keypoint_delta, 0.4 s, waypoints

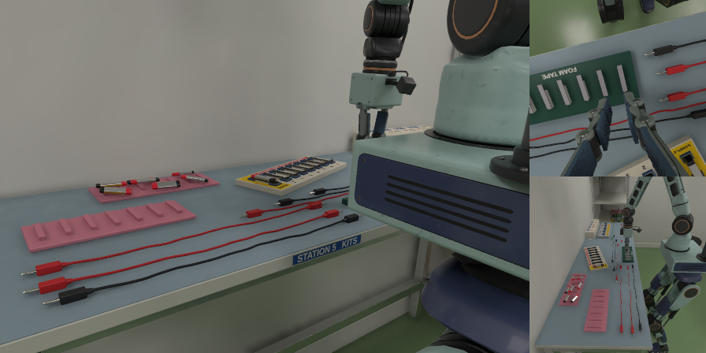R 221 194 810, -1 100 1, -79 0 -61, 20. Base. Camera 284, 1 27 96, 100 -4 0

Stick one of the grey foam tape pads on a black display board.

R503512475502500499502500500 B500500500
